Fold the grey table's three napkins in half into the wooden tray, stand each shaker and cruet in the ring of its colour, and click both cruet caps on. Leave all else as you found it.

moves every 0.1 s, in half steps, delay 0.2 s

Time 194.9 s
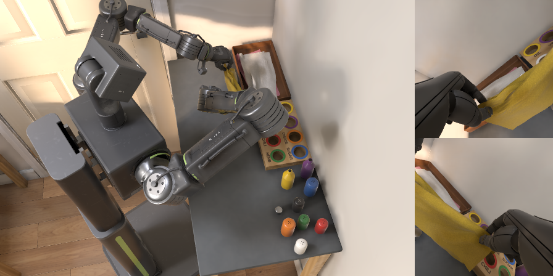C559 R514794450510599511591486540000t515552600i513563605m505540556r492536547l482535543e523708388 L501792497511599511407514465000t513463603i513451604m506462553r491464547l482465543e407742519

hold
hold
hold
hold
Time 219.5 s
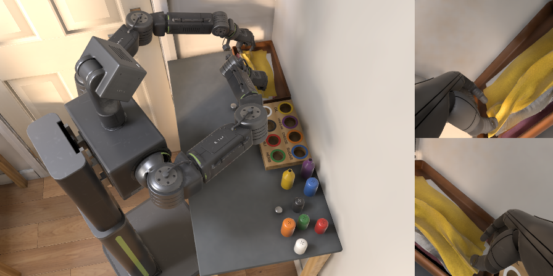C559 R530813492500599512597497523015t513521604i512559605m505536562r492534555l482533550e518751408 L521814539502599512402504481016t513480605i513441605m505463562r492466556l482467550e426754513

R488508499500496502500 L494510498
R488510499e494520506 L494510498498502504500
R490510499500498502500e494522504 L496512498
R492512499500498502500e494522502 L496512498
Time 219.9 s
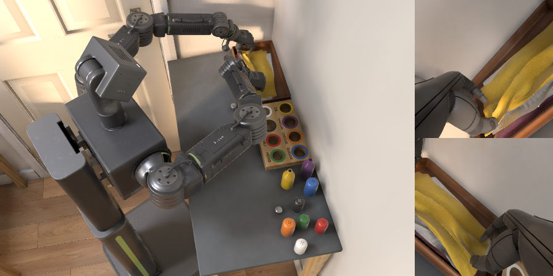C559 R528815493499599511597498525015t513520604i513558605m505536562r492534555l482533550e518752409 L521815539501599511402503483016t513480605i513441605m505463562r492466556l482467550e427755513

R494512500e494520502 L496514498500500502500
R494512500500496500500e494518502 L496512498500500502500
R494512498e494522502 L496512498
R496510498 L498508496
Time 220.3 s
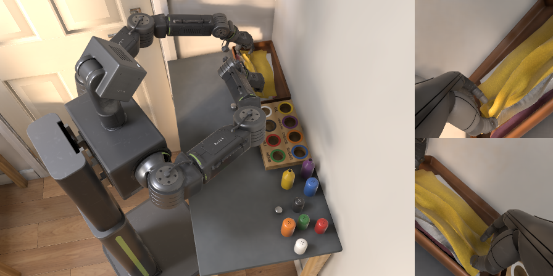C559 R527817493498599510597499526015t513520604i513558605m505536562r492534555l482533550e517755409 L520818539500599510401501483016t513480605i513441605m505463562r492466556l482467550e427756513

hold
hold
hold
L498498498
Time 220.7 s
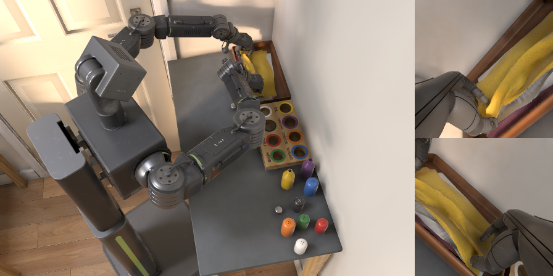C559 R526819493498599510596499527015t513520604i513558605m505536562r492534555l482533550e517758409 L520819539499599510401501483016t513480605i513441605m505463562r492466556l482467550e428757512

hold
R498500496t500503500i500498500 Lt500497500i499502500
R498502496t500505500i500496500 Lt500494500i499505500
R500504496 L498500496i500505500
R500504498t500505500i500496500 Lt500495500i500505500
R500504498t500504500i500495500 Lt500495500i501505500
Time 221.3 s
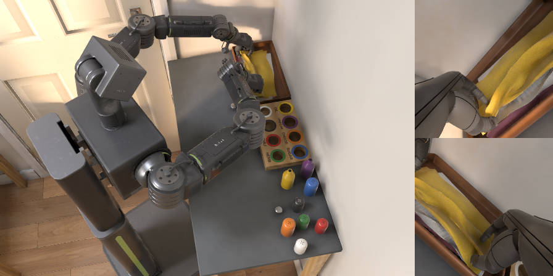C559 R526819493498599510596499527012t513522604i513557605m505536562r492534555l482533550e516758409 L520819539499599510401501483013t513478605i512442605m505463562r492466556l482467550e428757512

Rt500504500 Lt500495500i501505500
Rt500504500i500495500 Lt500495500i501505500
Rt500504500i501495500 Lt500495500i500505500
Rt500505500i501495500 Lt500495500i500505500
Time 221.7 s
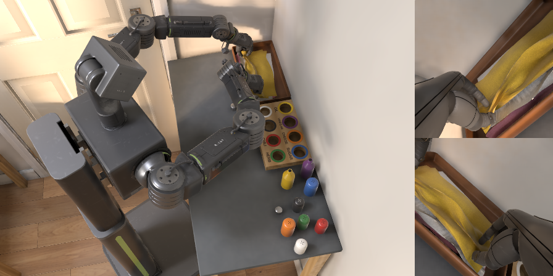C559 R526820493498599510596499527004t513527605i513552605m505536562r492534555l482533550e516758409 L520820539499599510401501483004t513472605i513449606m505463562r492466556l482467550e428757512

Rt500505500i501495500 Lt500495500i500506500
Rt500505500i501495500 Lt500494500i501506499
Rt500505500i501495499 Lt500494500i501506499
Rt500506500i501494499 Lt500493499i501506498
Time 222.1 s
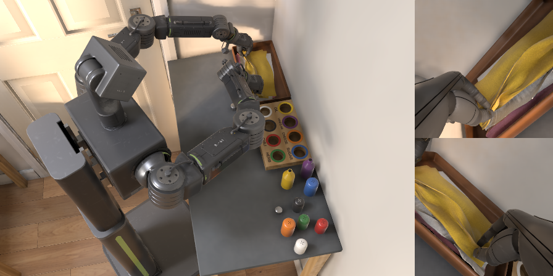C559 R526820493498599510596499527000t513532605i514547606m505536562r492534555l482533550e516758409 L520820539499599510401501483000t513466605i514454606m505463562r492466556l482467550e428757512

Rt500508499i501493498
Ri500496499 Lt501492498i501504499
Rt501511497i501489497 Lt501486496i501510497m500500498r500500499l500500499
Rt501518494i502483494m500500497r500500498l500500498 Lt502481493i503516494m500500497r500500497l500500498
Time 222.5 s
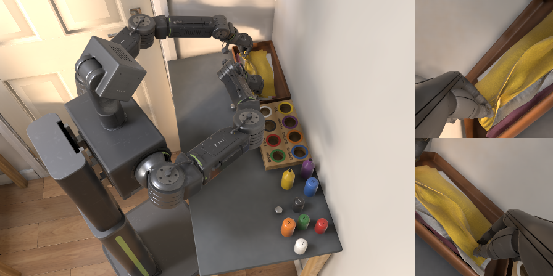C559 R526820493498599510596499527000t513534606i514546606m505537562r492534555l482533550e516758409 L520820539499599510401501483000t512465606i514456606m505463563r492466556l482467550e428757512

Rt502522492i503479491l501500498 Lt502480492i503518492
Rr500500497 Lm500500497l501500498
Rm500500497l501501498 Lt503480493r500500498l501500498
Rr500500498 Lm500500497r500500498
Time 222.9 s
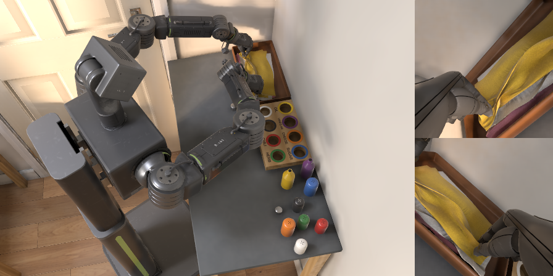C559 R526820493498599510596499527000t513534606i515546606m505537560r492534554l482533549e516758409 L520820539499599510401501483000t512463605i514456606m505463560r492466553l482467548e428757512

Rm500500497r500500498l500500498 Lr500500498l500500498
Rm500500497r500500498l500500498 Lm500500497r500500498l500500498
Rr500500498 Lr500500498
Rm500500498r500500498l500500498 Lr500500498l500500498
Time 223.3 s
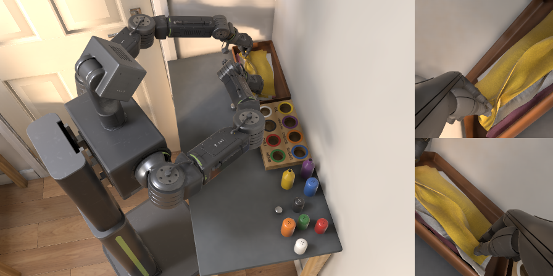C559 R526820493498599510596499527000t513535606i515547607m505537557r492534552l483534547e516758409 L520820539499599510401501483000t510462605i515457606m505462558r492466551l483467546e428757512

R498496496m500501498r500500498 L500494498m500500497r500499498l500499499
R498492496l500501498 L500490498l500499499
R500486498r499501499 L500486498
R500484498 L498484496r499499499l500499499
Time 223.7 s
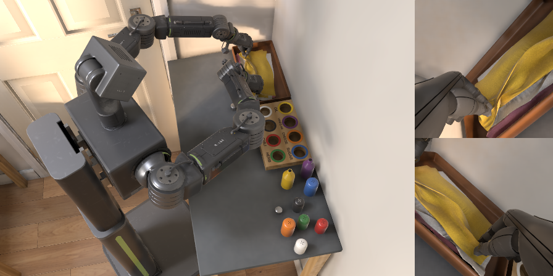C559 R526820493498599510596499527000t513535606i515547607m505537554r492533549l482533544e516758409 L520820539499599510401501483000t510462605i515457606m505461556r492466549l482466544e428757512

R500482498m500500499l500501499 L498482496
R498484496r500501499 L498482496
R498486496 L498484496r500499499
Rr500501499
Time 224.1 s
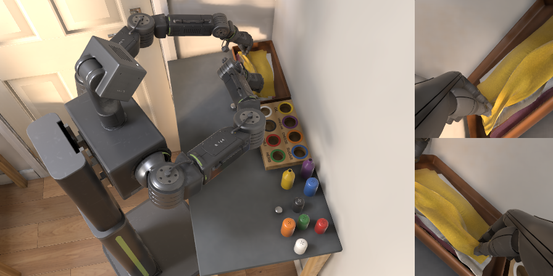C559 R526818493498599510596499527000t513535606i515547607m505538553r491534548l482535543e517757408 L520817539499599510401501483000t510462605i515457606m505461555r491465548l482465543e427756513

Rr500501499 Lt503498500i499501500r500499500
Lt503501500m501502501r500501503l500501503
Rr500501500 Lt502501500m501502504r500502505l501502505
Lm500502505r500502506l501502505
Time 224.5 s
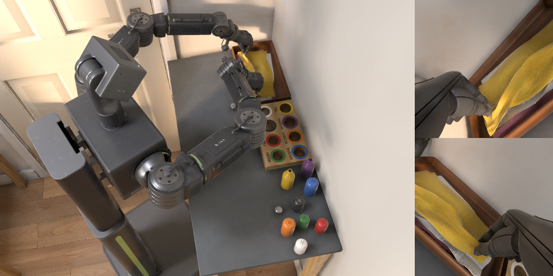C559 R526816493498599510596499527000t513535606i515547607m505538552r492535547l482535542e517757408 L520816539499599510401501483000t511463605i515455606m505461555r491464547l482465543e427755513

Li500503499m500501505r500501505l500501504
Lt501495498i500505498r500500502l500500502
Lm500500501
Lt501494498i501506498m500500499
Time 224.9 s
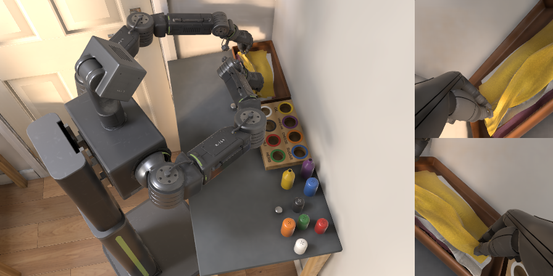C559 R526816493498599510596499527000t513535606i515547607m505538552r492536547l482535542e517757408 L520816539499599510401501483000t512465605i514456606m505464560r492466554l482467548e427755513

Lt501493498m500500498r500500499l500500499
R500496498 Lt502496499i501504499
R500492498 Lt501505500i499495500m500500501r500500501l501500500
R498488498 Lt502514500i499486500m500500503l500500501
R498486498 Lt501515500i498482501
R498486498 Lt500513500i499487500r500500501l500500501
R500486500 Lr500500501
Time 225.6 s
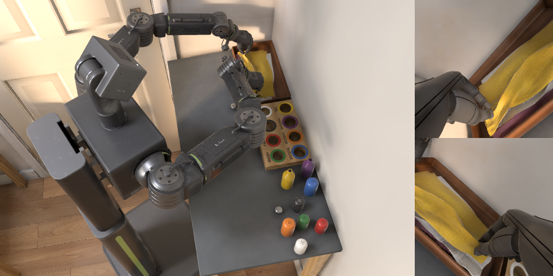C559 R526816493498599510596499527000t513535606i515547607m505538552r492536547l482535542e517756408 L520816539499599510401501483000t512469605i514452606m505464561r492466554l482467549e427755513

R500484500
R500484500
R498484498
R498486498
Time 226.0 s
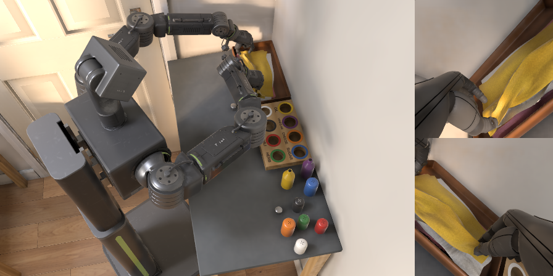C559 R526814494498599510596499527000t513535606i515547607m505538552r492536547l482535542e517755408 L520816539499599510401501483017t512481605i513440606m505464562r492466555l482467549e427755513

hold
R500492498
hold
hold
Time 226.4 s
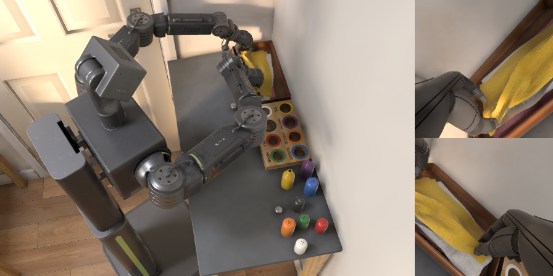C559 R526812494498599510596499527000t513535606i515547607m505538552r492536547l482535542e517754408 L520816539499599510401501483017t512481605i513439606m505464562r492466555l482467550e427755513

hold
hold
R496502496 L498494496
R494504496 L498490496502500500500
R492506495 L498482494
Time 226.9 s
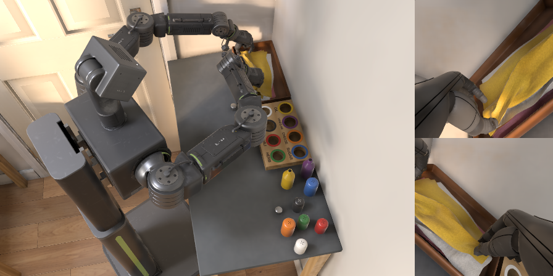C559 R526811494498599510596499527000t513535606i515547607m505538552r492536547l482535542e517754408 L520816539499599510401501483017t512481605i513439606m505464562r492466555l482467550e427755513

R492508495 L498478494
R490508495 L499474492502500498500
R490510495 L499474492
R492510495 L499474490502500498500
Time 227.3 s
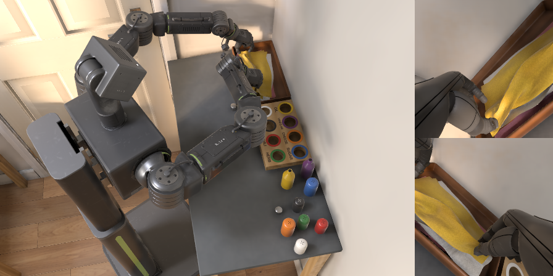C559 R525812494498599510596499527000t513535606i515547607m505538552r492536547l482535542e517755408 L520814539499599511401501483017t512481605i513439606m505464562r492466555l482467550e426755513

R494510496 L499474490502500498500
R496510496 L499474490502500498500
R496510496 L497474490502500496500
R498510496 L497474490502498496500
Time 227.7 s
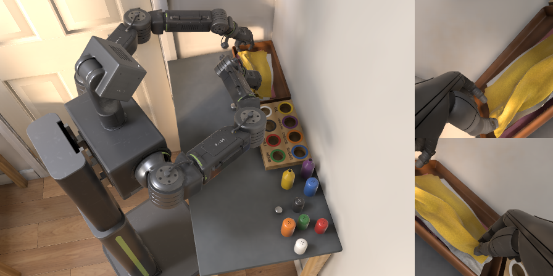C559 R524814493498599510596499527000t513535606i515547607m505538552r492536547l482535542e517756409 L520810538500599512401502483017t512481605i513439606m505464562r492466555l482467550e425753514

R498510496 L497474490502498496500
R498510496 L497476488502498496500
R498512496 L499476488502498494500
R500512496 L497476486502498494500
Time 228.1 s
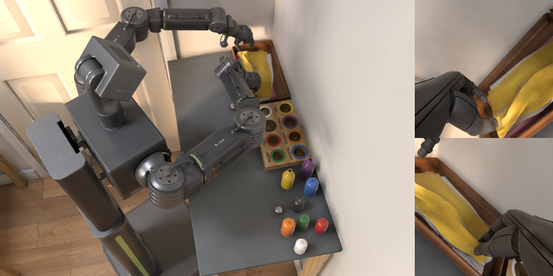C559 R524816493498599510596499527000t513535606i515547607m505538552r492536547l482535542e517757408 L520806537502599513402505482017t512481605i513439606m505464562r492466555l482467550e423751515

R500512496 L497476486502498494500e490488503
R500510496 L497476486502498494500e494488504
R500510496 L499476486502498494500e496486504
R500510496e498504504 L499480488e496492500
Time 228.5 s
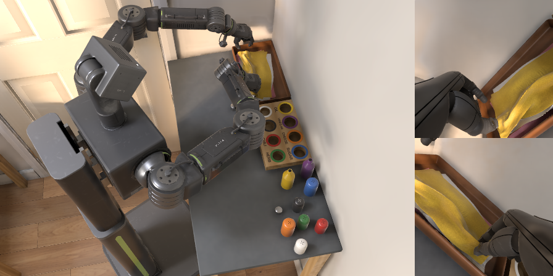C559 R524818493498599510596499527000t513535606i515547607m505538552r492536547l482535542e516758408 L520802535505599515402508481017t512481605i513439606m505464562r492466555l482467550e421750516

R502508498 L499484490502498498500
hold
L498494494
hold
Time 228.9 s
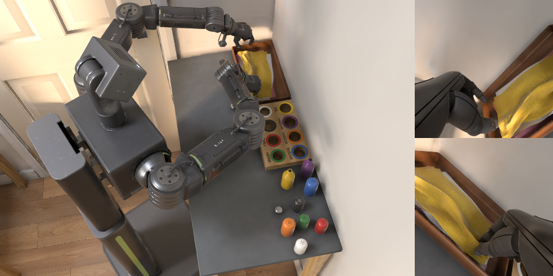C559 R524820493498599510596499527000t513535606i515547607m505538552r492536547l482535542e516759409 L520799534507598516402510480017t512481605i513439606m505464562r492466555l482467550e420748516

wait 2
Rt501518493i502481492m500500501l500500501
Rt500506497i500492496m500499504r500498502
Rt500493499i498504499m500498507r500499504l501498504
Rt500488499i498509499m500500505r500499505l501498506
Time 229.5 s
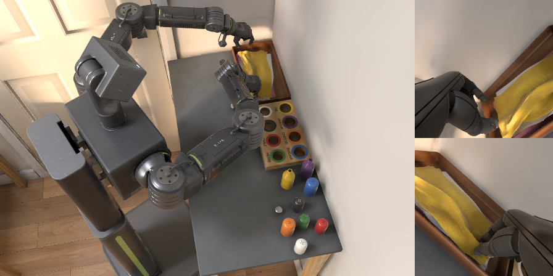C559 R524820493498599510596499527000t513535606i515547607m505538553r492536547l482535543e516759409 L520799533507598516403510480017t512481605i513439606m505464562r492466555l482467550e419748516

Rt501487499i499510499m500500503r500499504
R498498496t500491499m500500502r500500502
Rt500497500i500503500m500500502r500500502
Rm500500502r500500502l500500501
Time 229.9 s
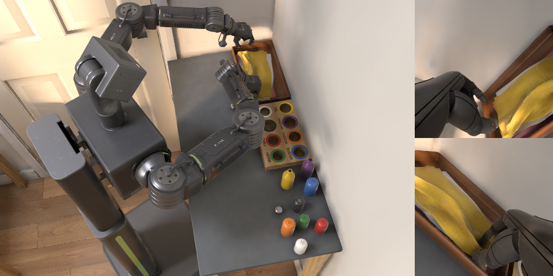C559 R524820493498599510596499527007t513526605i513553605m505537559r492534552l482533548e516759409 L520799533507598516403510480017t512481605i513439606m505464562r492466555l482467550e419748516

Rt500498501m500500502
Ri500499500m500500502
Rr500500501l500500501
hold
hold
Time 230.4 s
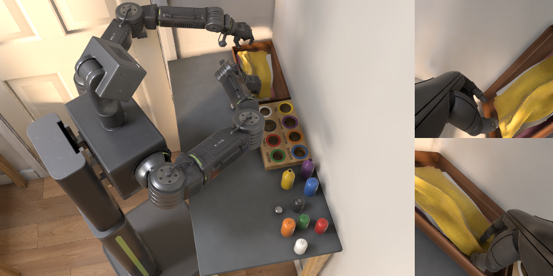C559 R524820493498599510596499527011t513523605i513556605m505536562r492534555l482533550e516759409 L520799533507598516403510480017t512481605i513439606m505464562r492466555l482467550e419748516

hold
Rt500501500
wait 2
R500492498
R500486498502500498500
R500478498
R502474498
R504470498500500496500
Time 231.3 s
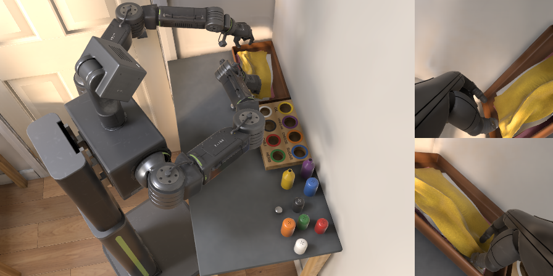C559 R524819493499599510596498527010t513523605i513556605m505536562r492534555l482533550e516758409 L520799533507598516403510480017t512481605i513439606m505464562r492466555l482467550e419748516

R506472498500500496500
R510472497500500494500e504478500
R514474497502500494500e504478502
R520476496502500494500e506472500
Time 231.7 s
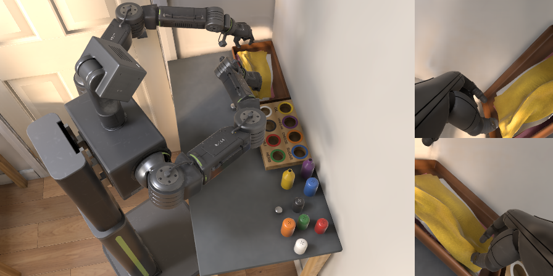C559 R525815493500599511596497527010t513523605i513556605m505536562r492534555l482533550e517756408 L520799533507598516403510480017t512481605i513439606m505464562r492466555l482467550e419748516

R522478496502500494500e504474502
R523482494500500494500e504476500
R518486495e502480500
Re500486502
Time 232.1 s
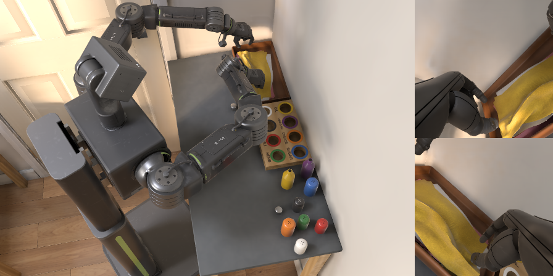C559 R528811493504599512596493527010t513523605i513556605m505536562r492534555l482533550e518752408 L520799533507598516403510480017t512481605i513439606m505464562r492466555l482467550e419748516

R506494496
hold
hold
hold
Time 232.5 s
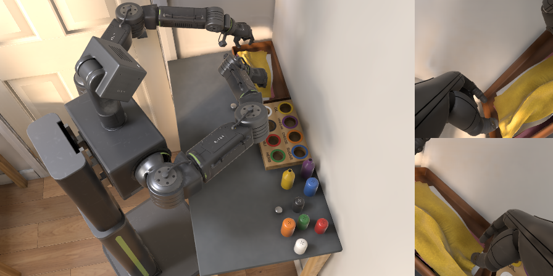C559 R530810493505599512596492527010t513523605i513556605m505536562r492534555l482533550e519749408 L520799533507598516403510480017t512481605i513439606m505464562r492466555l482467550e419748516

R503498488
R508496479
R515494465e522484476
R520492455e526474472
R522492448e531472462
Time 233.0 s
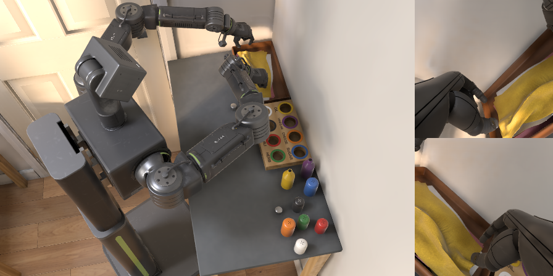C559 R531810492505599512596492527010t513523605i513556605m505536562r492534555l482533550e520749407 L520799533507598516403510480017t512481605i513439606m505464562r492466555l482467550e419748516

R522490448e529474462
R518492453
R515492465
R508498477
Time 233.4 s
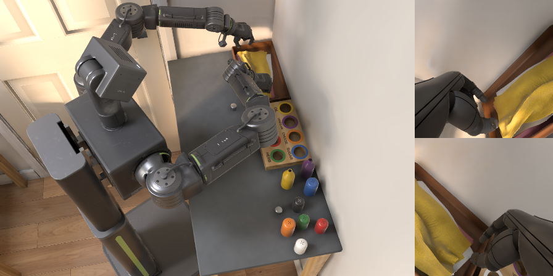C559 R534809485505599512596492527010t513524605i513556605m505536562r492534555l482533550e524745401 L520799533507598516403510480017t512481605i513439606m505464562r492466555l482467550e419748516

hold
R500498494
hold
hold
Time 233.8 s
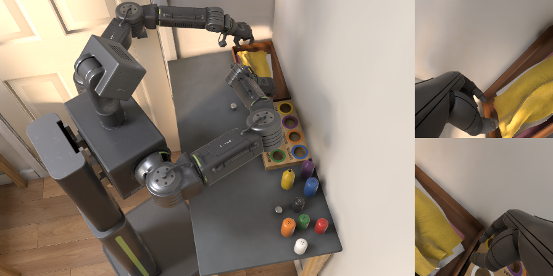C559 R536808480505599512596492527010t513524605i513556605m505536562r492534555l482533550e527743398 L520799533507598516403510480017t512481605i513439606m505464562r492466555l482467550e420747516

R496498504
R491500513498500502500
R484502523498500504500
R482504531498500504500
R479508534498500504500
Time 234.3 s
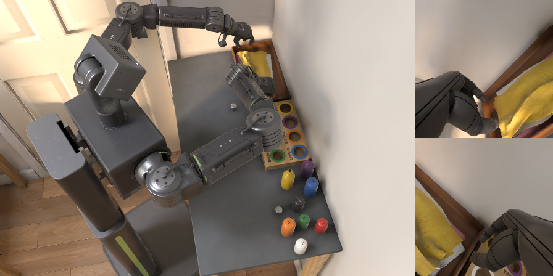C559 R536808481505599512596492527010t513524605i513556605m505536562r492534555l482533550e526743398 L520799533507598516403510480017t512481605i513439606m505464562r492466555l482467550e419747516

R479512532498500506500
R482514529498500506500
R484518525498500506500
R488522523497500508500
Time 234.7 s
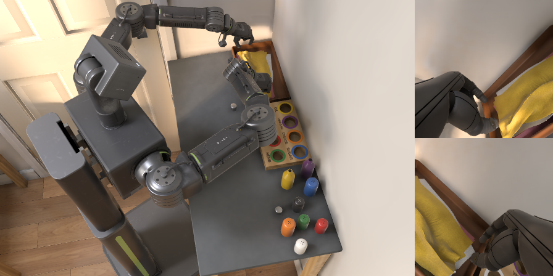C559 R533810487502600510596495527010t513524605i513556605m505536562r492534555l482533550e523745404 L520799533507598516403510480017t512481605i513439606m505464562r492466555l482467550e420747516

R488530519499500508500
R491536513499500510500e481542515
R495536508499500508500e483550509
R496532502499500508500e488548501
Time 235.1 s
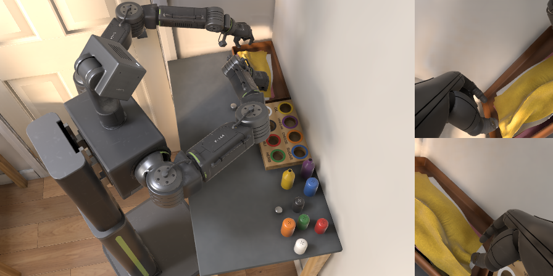C559 R530813491498600508596500527010t513524605i513556605m505536562r492534555l482533550e519749408 L520799533507598516403510480017t512481605i513439606m505464562r492466555l482467550e420747516

R498526498e490538501
R498516496
hold
hold
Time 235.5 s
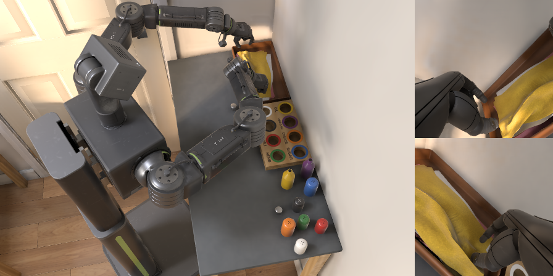C559 R530819492494600507596504527010t513524605i513556605m505536562r492534555l482533550e517756408 L520799533507598516403510480017t512481605i513439606m505464562r492466555l482467550e420747516

hold
hold
R500500496t500506500i500496500
R500504496
R500506494t500506500i500496500
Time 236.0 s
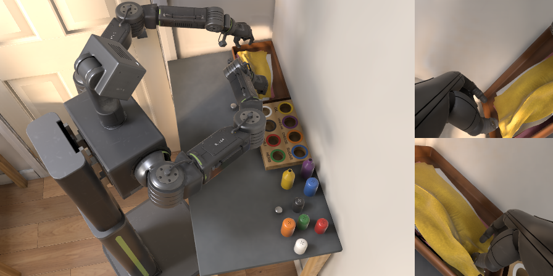C559 R530820492493600507596504527010t513524605i513556605m505536562r492534555l482533550e517757408 L520799533507598516403510480017t512481605i513439606m505464562r492466555l482467550e420747516

Rt499505500i500495500
R500502496t499505500
R500500496t500505500i501495500
Rt500506500i500495500
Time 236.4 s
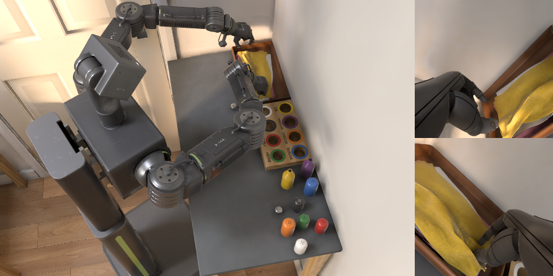C559 R530821492493600507596504527000t513531605i513550605m505536562r492534555l482533550e517757408 L520799533507598516403510480017t512481605i513439606m505464562r492466555l482467550e420747516

Rt500506500i500495500
Rt500506499i501495499
Rt500505499i501494499
Ri501494499
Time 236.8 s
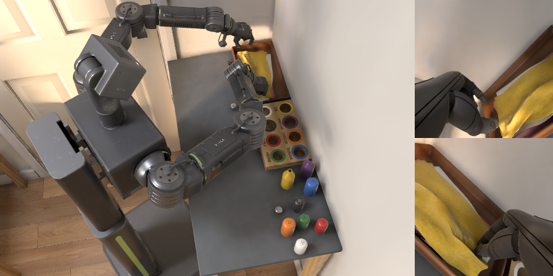C559 R530821492493600507596504527000t512536605i514546606m505536562r492534555l482533550e517757408 L520799533507598516403510480017t512481605i513439606m505464562r492466555l482467550e420747516

hold
Rt501505499i501496499
Rt501510497i501492497m500500499l500500499
Rt502515495i502488495m500500497r500500498l500500498
Rt502518494i502485494l501500498
Rm500500497r500500498l501500498
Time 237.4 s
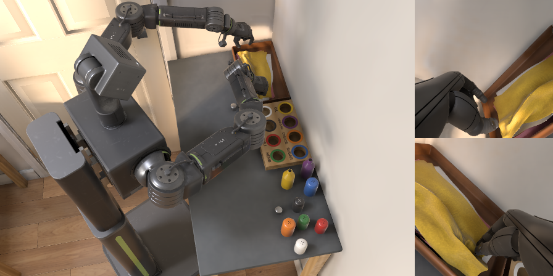C559 R530821492493600507596504527000t512536605i514545606m505537562r492534555l482533550e517757408 L520799533507598516403510480017t512481605i513439606m505464562r492466555l482467550e420747516

Rm500500497r500500498l501500498
Rr500500498
Rm500500497r500500498l500500498
Rr500500498l500500498
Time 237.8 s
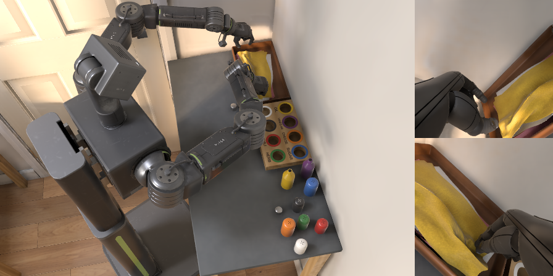C559 R530821492493600507596504527000t512539605i518544606m505538559r492534552l483533547e517757408 L520799533507598516403510480017t512481605i513439606m505464562r492466555l482467550e420747516

Rr500500498
R498496498m500500497r500500498l500500498
R498492496r500500498
R496486496l500501498
R496484496m500500498r500501498
R494482498
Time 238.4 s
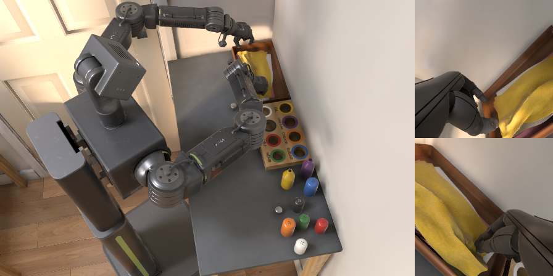C559 R530821492493600507596504527000t511539605i518544606m505539556r492534549l482533544e517757408 L520799533507598516403510480017t512481605i513439606m505464562r492466555l482467550e420747516

R494482498m500500498l500501499
R494482496r499501499
R494484496t501500500i496499499m500498499r499501501l500500501
R496486496t501498500m500498502r500500504l500499503
